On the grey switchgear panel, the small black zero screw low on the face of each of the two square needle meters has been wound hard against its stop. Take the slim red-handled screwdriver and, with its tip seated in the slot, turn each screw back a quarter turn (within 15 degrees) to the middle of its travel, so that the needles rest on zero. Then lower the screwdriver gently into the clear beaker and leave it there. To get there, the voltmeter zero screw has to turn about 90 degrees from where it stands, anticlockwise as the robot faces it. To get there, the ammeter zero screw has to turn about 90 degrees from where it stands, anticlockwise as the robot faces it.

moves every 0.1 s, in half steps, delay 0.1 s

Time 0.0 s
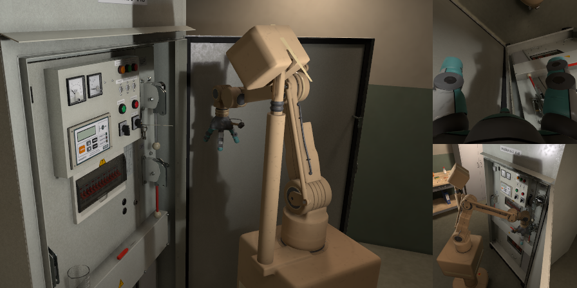C518 R509632677500600500411500454133t500420620i570540620m430540620e563554587

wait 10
R500504500
R500518500e500518500
R500534500e500536500
R500546500e500544500
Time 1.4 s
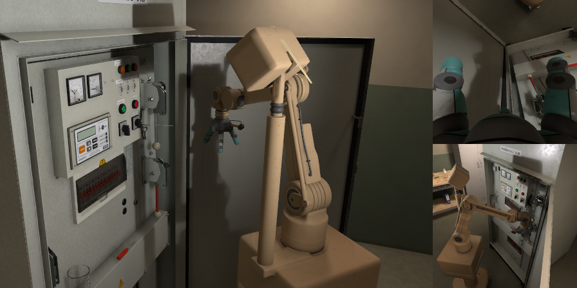C518 R509635677500600500411500454133t500420620i570540620m430540620e563555587

R502548500e500542502
R502544498e500540500
R500538498e500540500
R500530500e502540498
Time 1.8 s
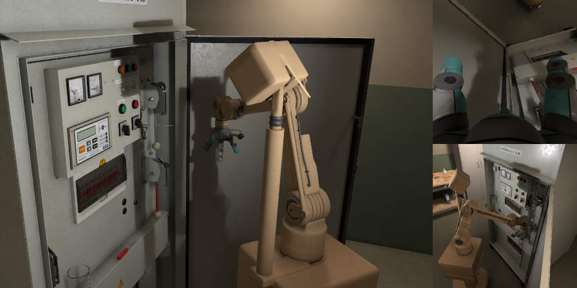C518 R509645677500600500411500454133t500420620i570540620m430540620e563564587

R500516500e502528498
hold
hold
hold
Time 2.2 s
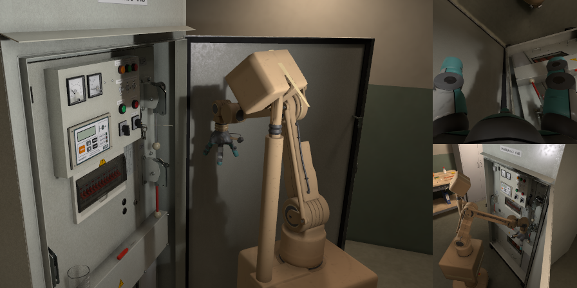C518 R509648677500600500411500454133t500420620i570540620m430540620e563570587

hold
R482516482502506502500t500501500i499500500m501500500
R464532461506512501500t500504500i496498500m504498500
R444546443508516501500t500508500i493496500m507496500
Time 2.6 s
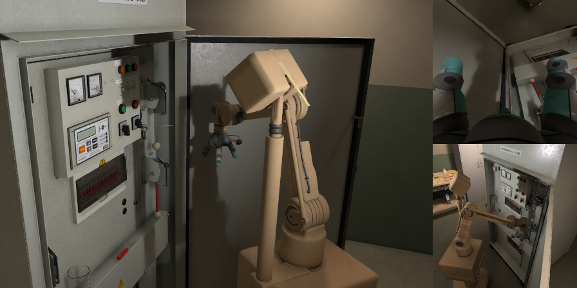C518 R505651673499600502409500458133t500421620i568539620m432539620e563570585

R431554430508520503500t500510500i492495500m508495500
R424560423509522505500t500511499i491495499m509495499
R424560423509522507500t500511499i491495499m509495499
R424560423509520509500t500511499i491495499m509495499
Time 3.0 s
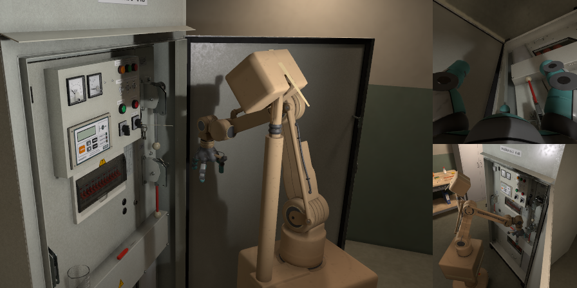C518 R489664657497600509404500473112t500434619i557533620m443533620e559569581

R424560423509520509500t500511500i491495500m509495500
R424560423507520509500t500511500i490494500m510494500
R423558425507518509500t500512500i490494500m511494500
R423558427507518511500t500512499i490494500m510494500
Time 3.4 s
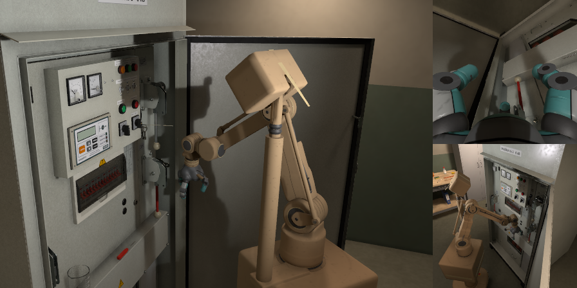C518 R472678640493598517401495488088t500447619i547527620m453527620e550572580

R423558425505518514500t500512496i490494497m510494497
R421558427505518514500t500511493i490494494m510494494
R419558427505516514500t500511491i490494492m510494492
R419558429505516514500t500505496i490494492m510494492
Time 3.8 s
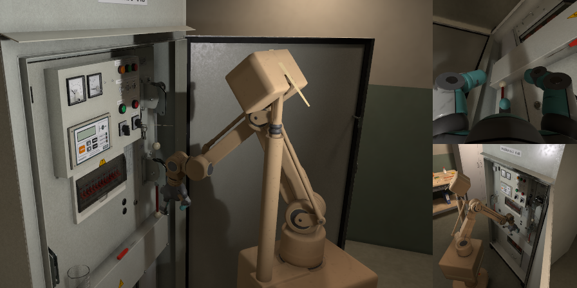C518 R457689626487597523401487500064t500459615i537521616m463521616e541575579

R419556429504518516500t500506497i495497496m505497496
R417556430504518516500t500504498i495497497m504497497
R417556430504516516500t500504498m503498499
R417556430502518518500t500500499i499500499m501500499
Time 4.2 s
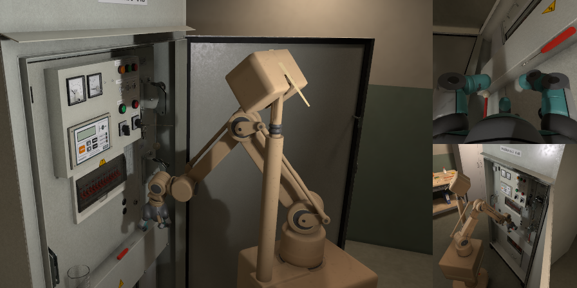C518 R438702611480594529404476512048t500466610i530517610m470517610e526584575

R421554431500518518500t500502499i498499498m502499498
R430548438500516516500t500501500i499500500m501500500
R439540448499512514500t500501500
R454530460499510512500
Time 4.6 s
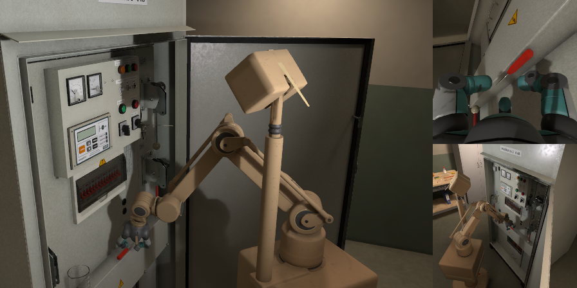C518 R422714597472590532410464524045t500467609i528516609m472516609e512595569

R469522473499508508500
R485510485
R496502496500500502500
hold
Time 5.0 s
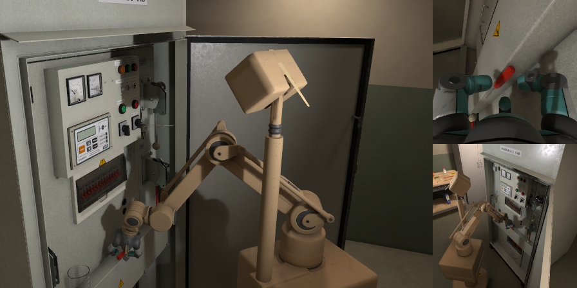C518 R416718592469589534413459528045t500468609i528516610m472516610e507602566

hold
hold
hold
R492504503
R482510504500498500500
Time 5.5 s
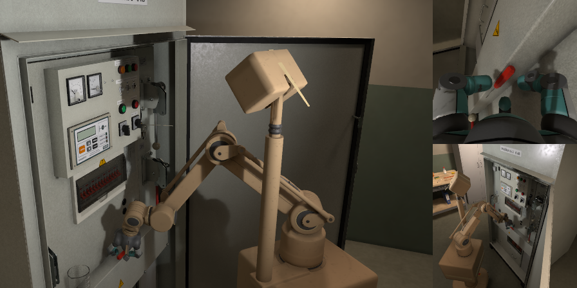C518 R415718592469589534413459528045t500468609i528516610m472516610e506602566

R478522506500496500500
R480530506
R488524503
R496512500
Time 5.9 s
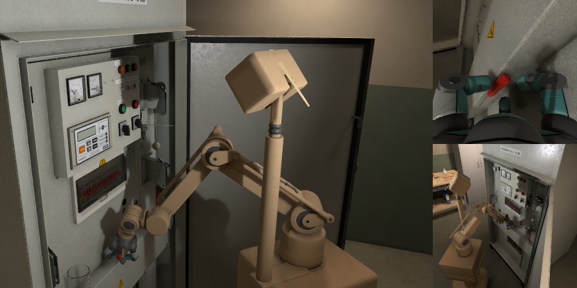C518 R411723593469589533413459527045t500467609i528516610m472516610e504606567

R500504500
R502504500
hold
hold
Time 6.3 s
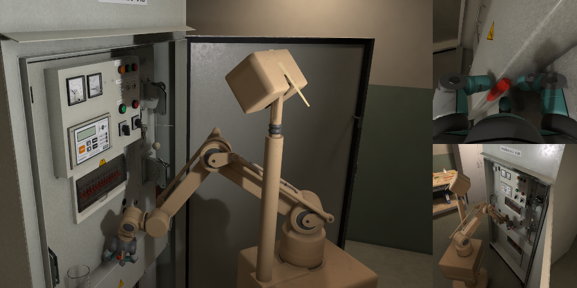C518 R411724593469589533413459527045t500468609i528516610m472516610e503608567

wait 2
Rt500501500i498499500m502499500
Rt500505500i495497500m505497500
hold
Rt500505500i495497500m505497500
Rt500505500i495497499m505497499
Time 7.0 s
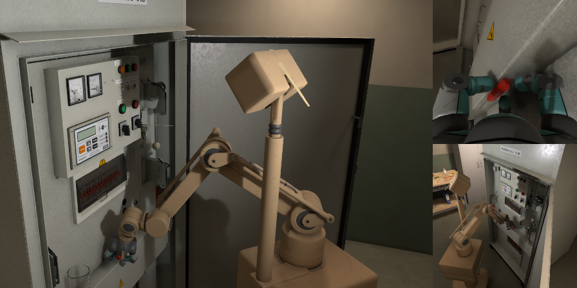C518 R411724593469589533413459527036t500471609i525514610m475514610e503608567

Rt500505500i495497499m505497499
Rt500505500i495497500m505497500
Rt500502500i496497501m505497501
Rt500499500i495497503m506497503
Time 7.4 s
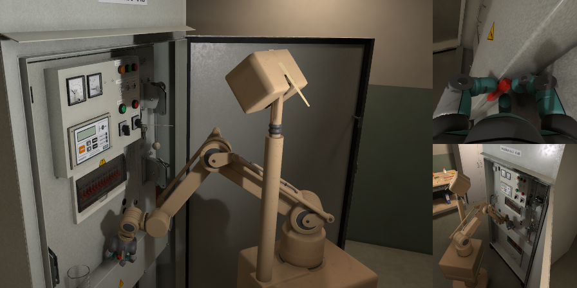C518 R411724593469589533413459527025t500476610i519511610m481511610e503608567

Rt500504497i497498496m504498496
Ri497498496
Rt500506497i497498495m502499495
hold
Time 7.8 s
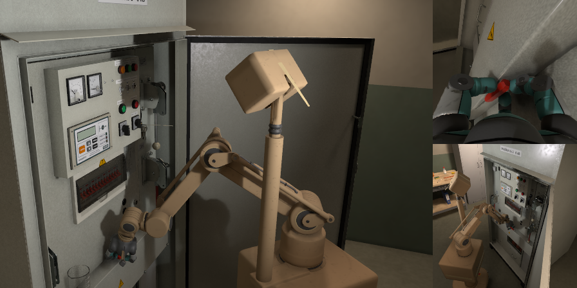C518 R411724593469589533413459527021t500476610i517510609m483510609e503608567

Rt500506497m503498498
Rt500507496i497498497m503498497
Rt500505497i497498498m503498498
Rt500502499i499499499m501499499
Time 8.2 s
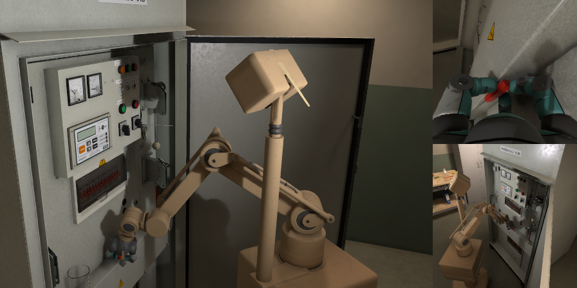C518 R411724593469589533413459527021t500476610i517510608m483510609e503608567

Rt500499500i501500500m499500500
hold
Rt500499500i501501500m498501500
Rt500499500i501501500
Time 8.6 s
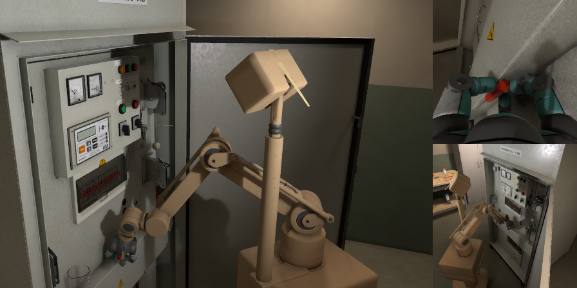C518 R411724593469589533413459527023t500475610i518510609m482510609e503608567

Rt500497500i503502500m496502500
Rt500495499i504503500m496502500
hold
Rt500499499i504502500m496502500
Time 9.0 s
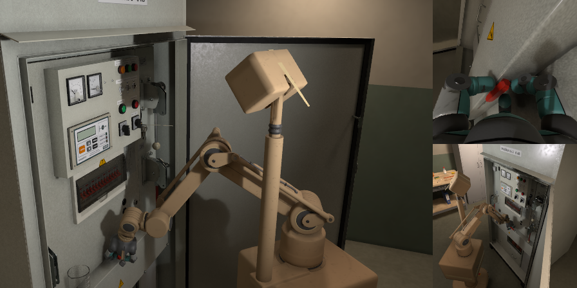C518 R411724593469589533413459527030t500471610i520512608m480512609e503608567

Rt500501500i503502501
R502498500t500502500
R504498500m498501501
hold
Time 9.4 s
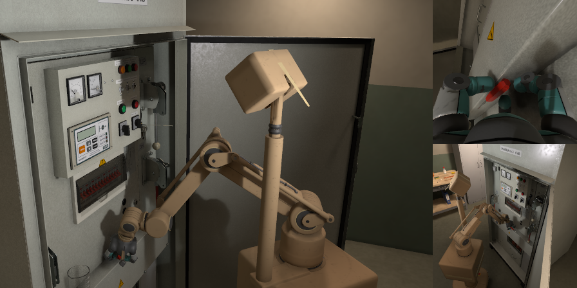C518 R411724593469589533413459527034t500471609i523514609m477513609e503608567

R502500500
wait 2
Rt500501500i499499500m502499500
Rt500505500i496498500m504497500
hold
Rt500505500i496498500m505497500
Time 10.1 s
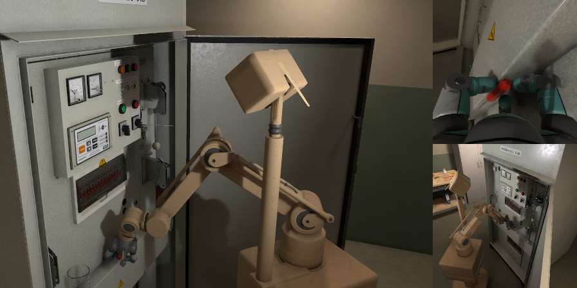C518 R412724593469589533413459527031t500474609i522513610m478513610e503608567

Rt500505500i496497500m505497501
Rt500505500i495497502m503498501
Rt500501500i497498502m501499499
Rt500506494i493496492m508495491
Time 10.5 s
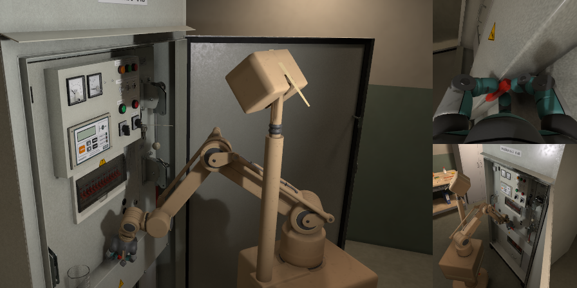C518 R412724593469589533413459527023t500478611i519511611m481511612e503608567

Rt500512488i486492482m515491482
Rt500516484i483490476m518489477
Rt500514487i485491482m515491483
Rt500512491i489493487m510494489
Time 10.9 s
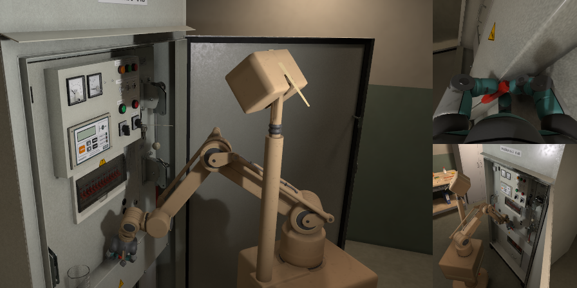C518 R412724593469589533413459527019t500478608i516509609m485509608e503608567

Rt500511492i490494488
Ri490493488m509494489
Ri490493488m509494489
hold
R502496498
R504490498
R508484497i490493487m508494489
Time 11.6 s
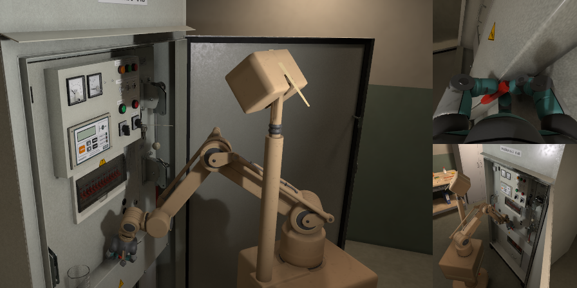C518 R412724593469589533413459527018t500478608i516509609m485508608e503608567

R512478497i490492487m508494489
R522466494i490492487m508494489
R531458491t500512491i490492487m508494489
R537458488i490492487m508494489
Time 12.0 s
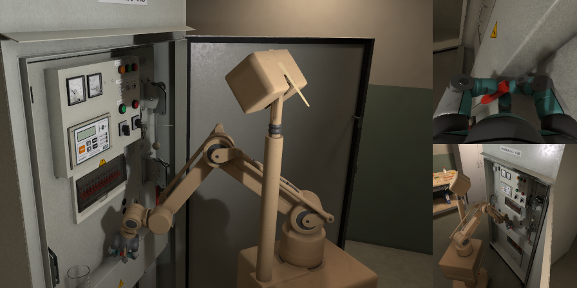C518 R415719592469589533413459527018t500478608i516509609m485508608e506603566

R535464489i490492487m508493490
R521478492i490492487m508493490
R508492497i490492487m508493490
Ri490491487m508493490
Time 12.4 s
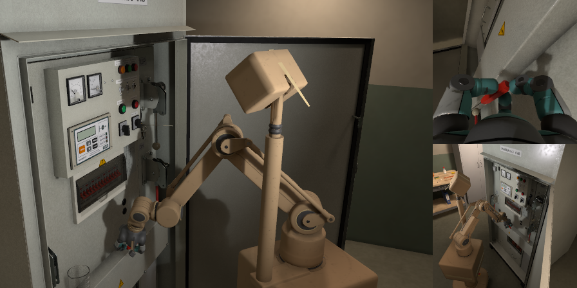C518 R421712590468589533413459527018t500478608i516509609m485508609e512595565

Ri490491487m508493490
R500500500500498500500i491491487m508493490
R488510503500494500500i491491487m507493490
R477522508500488500500i491491487m507493490
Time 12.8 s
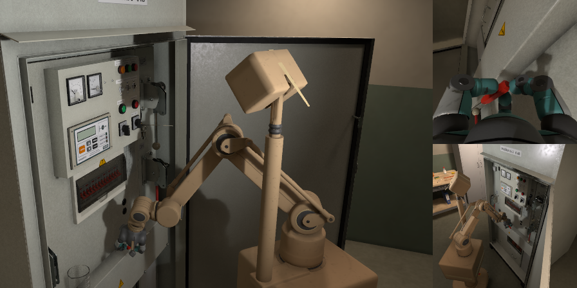C518 R421712590468589533412459526018t500478608i516509609m485508609e511596565

R467534509500484500500i491491487m507493490
R465540509500482500500i491491487m507493490
R473536509500484500500i491491487m507493490
R480528506500488500500i491491487m507493490
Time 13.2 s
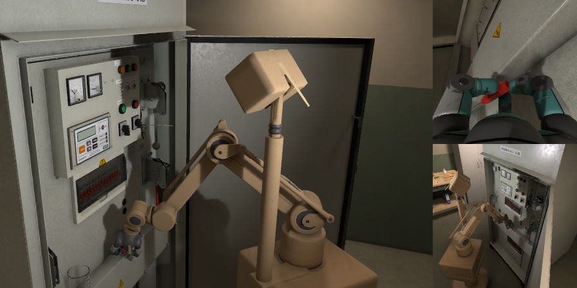C518 R414720592465589529410459515018t500478608i516509609m485508609e506604568

R490518503i491491487m507493490
R494512503i491491487m507493491
R498506500i491491487m507493491
R500502500i491490487m507493491
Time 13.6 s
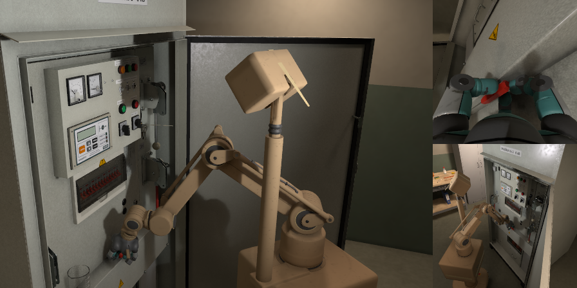C518 R412724592464589527409459512018t500478608i516509609m485508609e504606569

R500502500i491490487m507493491
Rt500512491i490490486m507492490
Ri491490486m507493490
Rt500513489i489489484m508492488
Rt500509493i492492489m505495493
Rt500503498i497497497m502498498
Rt500499500i501500500m500500499
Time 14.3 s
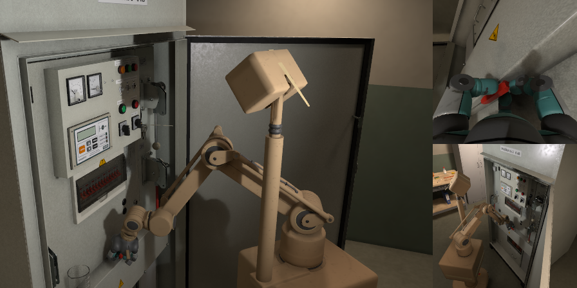C518 R412724592464589527409459512018t500478608i516509609m485508609e504607569

Rm499501499
Ri501501500m498501499
Rt500500499
Rt500497500i503502500m497502500
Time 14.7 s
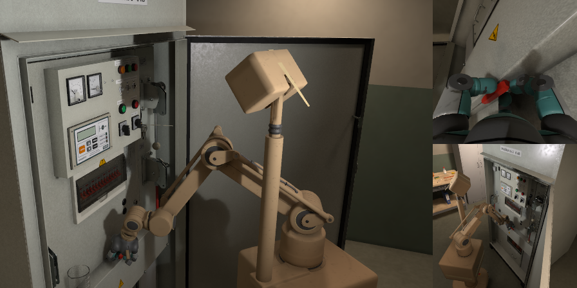C518 R412724593464589527409459512021t500476609i517510609m484509608e504607569

Rt500496500i504503500m495503500
Rt500496500
Rt500498500i504502500m496503500
R500498500500502500500m496502501
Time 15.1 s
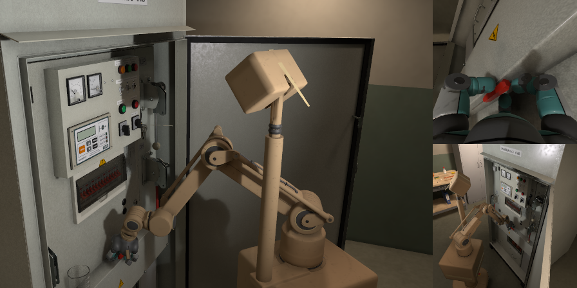C518 R412724592464589527409459512029t500472609i521512609m480511608e504607569

R502498504500510500500t500501501i502501501
R503500506500518500500i502501501
R503500508500522500500m498501501
R503500508500522500500
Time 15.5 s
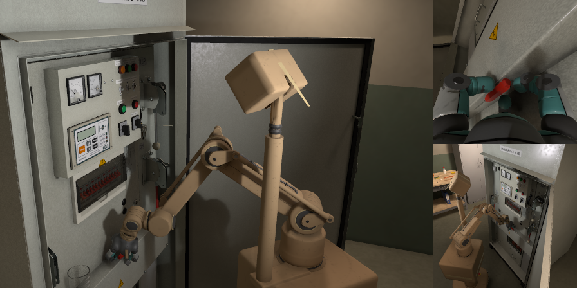C518 R412724593466589531411459520034t500472609i523513609m477513609e503607568

hold
R500500500500504500500
R500498500
hold
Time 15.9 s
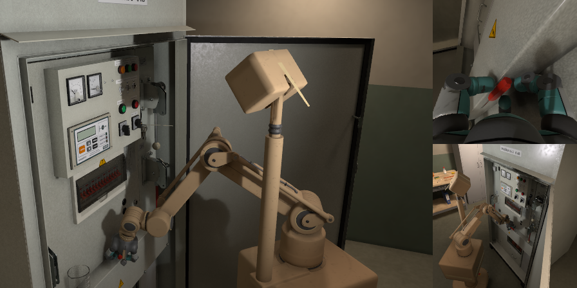C518 R412724594469589533413460527035t500472610i524514610m476514609e503608568

hold
hold
R502500502t500503500i497498500m503498500
R502500504t500505500i496497500m504498500
Rt500505500
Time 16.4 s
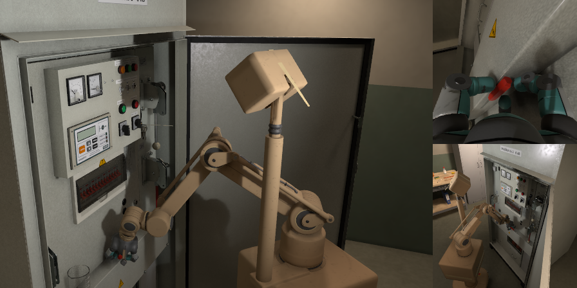C518 R412724594469589533413460527033t500474610i523513610m477513610e503608568

Rt500505500i495497500m504498500
Rt500500499i496498501m501500500
Rt500506495i492496493m508496493
Rt500511489i486492484m514492485
